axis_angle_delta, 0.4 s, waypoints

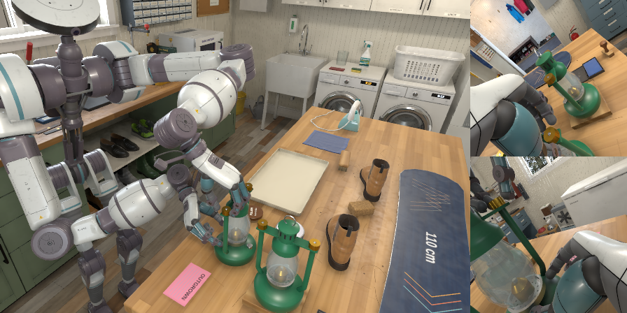R 697 99 54, 82 31 -48, 36 -93 0, 32, tips 28 21 153, 26 94 155, 9 54 91. L 750 54 227, 1 15 -99, -90 -42 -8, 30, tips 22 -33 153, 34 -83 154, 9 -83 155. Base. Camera 1193 -442 772, -56 66 -50, 75 66 4

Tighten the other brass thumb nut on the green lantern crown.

right position: 0.1 0.0 -1.5; rotation: 0.11 0.99 0.00 1.9; gripper: 3.3; thumb: -0.7 0.0 0.0; index: -0.4 0.0 0.0; middle: 0.0 0.0 0.0
left position: 0.2 0.0 -0.2; rotation: -0.10 0.99 -0.04 0.2; gripper: 1.7; thumb: 0.0 -0.7 0.0; index: 0.0 0.4 0.1; middle: 0.0 0.8 0.0
